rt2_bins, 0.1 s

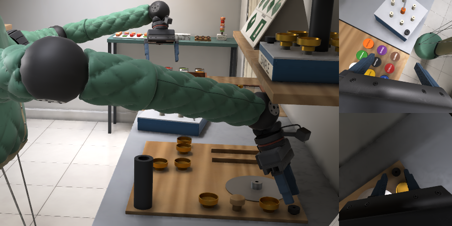R 945 -351 56, 40 -17 -90, -38 -93 0, 46. L 571 599 199, 12 -47 -88, -97 -25 0, 110. Base. Camera 712 -1442 547, -5 96 -27, 100 6 3

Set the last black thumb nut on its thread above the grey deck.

0 128 128 125 128 128 128 149 128 128 128 128 128 128 0 128 128 128
